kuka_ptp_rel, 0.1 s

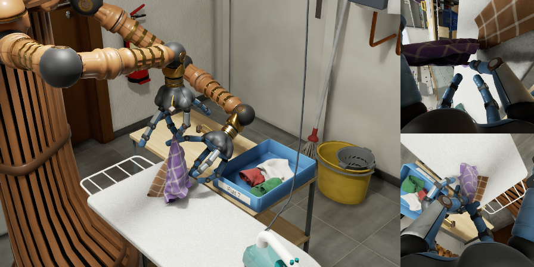R joints 39 102 -100 115 96 -76 -79, 600 -107 1160, -1 0 -100, -90 44 1, 0, tips 0 -11 179, 146 0 157, 0 6 175, -146 0 157. L joints 28 50 -76 68 108 -80 -35, 645 -69 979, -41 -76 -50, -57 64 -51, 30, tips 0 20 179, 139 0 161, 0 -30 179, -35 0 179. Torso joints 483. Base. Camera 1269 -1575 2124, -32 80 -52, 93 36 -2

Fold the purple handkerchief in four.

L: PTP_REL {A1 0.08, A2 -0.20, A3 -0.10, A4 0.22, A5 -0.16, A6 0.14, A7 0.07}
L: GRIP(30.2)
